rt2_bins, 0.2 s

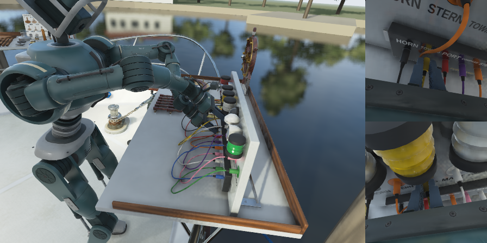R 634 56 1052, 81 -1 -59, -1 -100 1, 12. L 612 121 943, 81 -6 -59, -1 -100 9, 13. Base. Camera 516 -734 1494, -6 85 -52, 99 10 6

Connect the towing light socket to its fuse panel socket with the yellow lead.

0 136 128 128 128 128 128 254 136 128 128 128 128 128 254 128 128 128
